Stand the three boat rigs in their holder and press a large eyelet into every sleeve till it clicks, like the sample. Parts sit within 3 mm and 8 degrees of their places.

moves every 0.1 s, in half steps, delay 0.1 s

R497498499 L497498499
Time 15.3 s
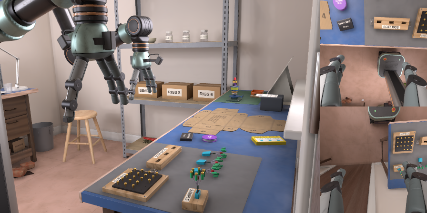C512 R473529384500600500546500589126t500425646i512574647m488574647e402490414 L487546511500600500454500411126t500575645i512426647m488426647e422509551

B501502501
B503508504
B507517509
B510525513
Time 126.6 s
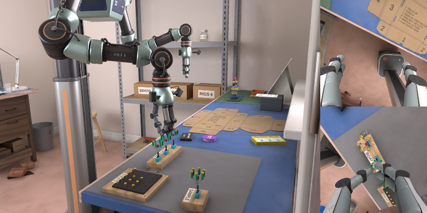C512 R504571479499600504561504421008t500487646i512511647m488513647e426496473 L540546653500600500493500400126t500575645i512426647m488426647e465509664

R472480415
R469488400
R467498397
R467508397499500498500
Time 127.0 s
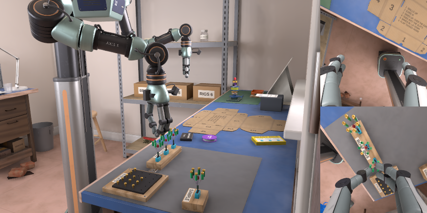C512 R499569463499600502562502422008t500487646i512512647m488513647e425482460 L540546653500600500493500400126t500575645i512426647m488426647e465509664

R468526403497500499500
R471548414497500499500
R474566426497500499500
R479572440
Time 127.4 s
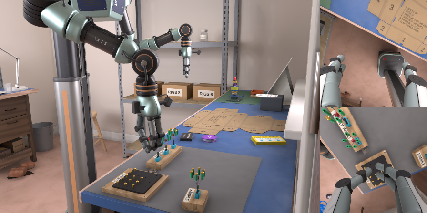C512 R492576440499600502562502421009t500487646i512512647m488513647e427478457 L540546653500600500493500400126t500575645i512426647m488426647e465509664

R486558461497500499500
R493526486
R496504498
hold
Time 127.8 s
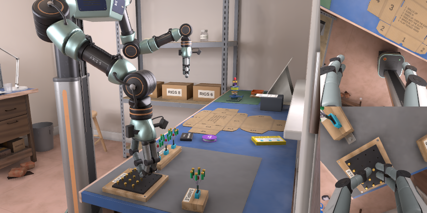C512 R490586433500600501562501421009t500487646i512512647m488513647e429484461 L540546653500600500493500400126t500575645i512426647m488426647e465509664

hold
hold
hold
hold
hold
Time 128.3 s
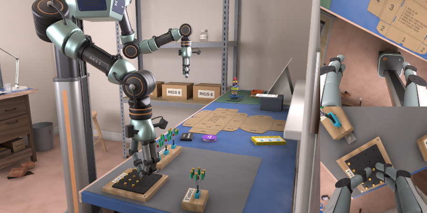C512 R490586433499600500562500421009t500487646i512512647m488513647e429484461 L540546653500600500493500400126t500575645i512426647m488426647e465509664

hold
R499496503
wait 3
R498510501
R498520501
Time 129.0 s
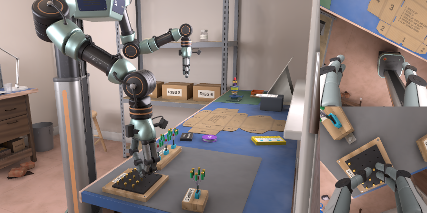C512 R490586433499600500562500421009t500487646i512512647m488513647e429485461 L540546653500600500493500400126t500575645i512426647m488426647e465509664

R498520504
R499512503
hold
R498500501
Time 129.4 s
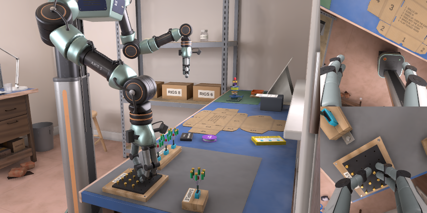C512 R490590434499600500562501421008t500487646i512512647m488512647e431488463 L540546653500600500493500400126t500575645i512426647m488426647e465509664

Rt500505500i500496500m500495500
Ri500495500m500494500
Rt500506500i500495500
Rt500505500i500495500m500495500
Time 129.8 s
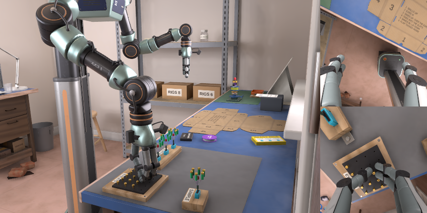C512 R490590434499600500562500421003t500490646i512510647m488509647e431488463 L540546653500600500493500400126t500575645i512426647m488426647e465509664

Rt500503498i500499499m500497498
Rt500502498m500497498
hold
hold
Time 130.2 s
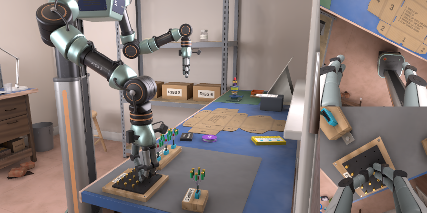C512 R490590434499600500562500421000t500492645i512506646m488509647e431488463 L540546653500600500493500400126t500575645i512426647m488426647e465510664

R498496501
R498492501
R498486501
R498478501
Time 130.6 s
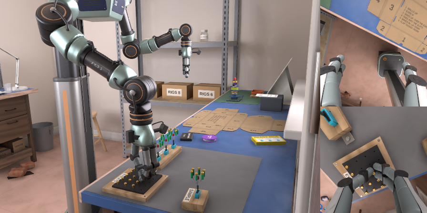C512 R490589434499600500562500421000t500492645i512507646m488508647e430487463 L540546653500600500493500400126t500575645i512426647m488426647e465510664

R498472501
R498478501
hold
hold
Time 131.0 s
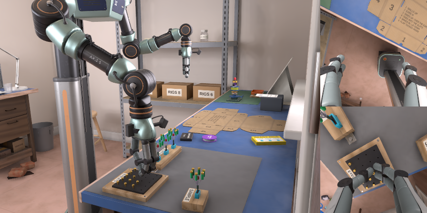C512 R490585434499600500562500421000t500492645i512507646m488508647e429484460 L540546653500600500493500400126t500575645i512426647m488426647e465509664

hold
hold
R507466522500510500500
R513436544500522500500
R515426562500530500500
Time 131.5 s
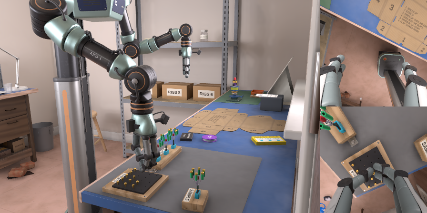C512 R491581436500600500558500418000t500492645i512507646m488508647e428482459 L540546653500600500493500400126t500575645i512426647m488426647e465510664

R519438571502532499500
R527450579500536500500
R529468579500536500500
R533484581502536499500
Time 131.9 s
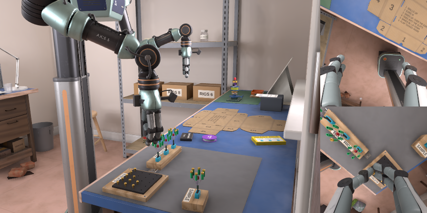C512 R496569451500600500537500407000t500492645i512507646m488508647e426473454 L540546653500600500493500400126t500575645i512426647m488426647e465509664

R537494584502536499500
R538500585500536500500
R534500579500532500500
R525504558500520500500
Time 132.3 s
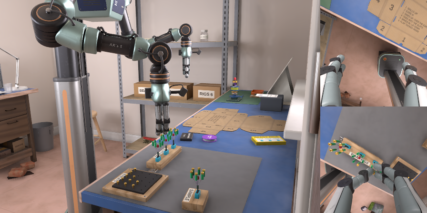C512 R505568471500600500509500400000t500492645i512507646m488508647e427491468 L540546653500600500493500400126t500575645i512426647m488426647e465510664

R514512534
R505514514
R499512503
R497508499
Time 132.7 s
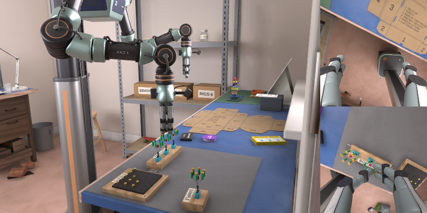C512 R507571475500600500505500400000t500492645i512507646m488508647e429497474 L540546653500600500493500400126t500575645i512426647m488426647e465509664

R497504499
R497502499
R498504501
hold
